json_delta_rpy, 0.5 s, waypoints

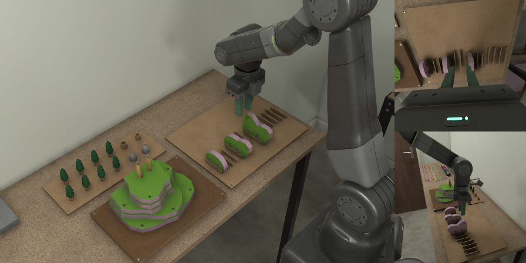R 498 -90 117, 0 0 -100, 0 -100 0, 28. Base. Camera -144 697 972, 53 -50 -68, -69 -72 -1

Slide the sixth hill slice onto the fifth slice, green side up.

{"arm": {"position": {"x": -9.7, "y": -31.7, "z": -40.0}, "rotation": {"roll": -0.2, "pitch": 0.4, "yaw": 0.5}}}
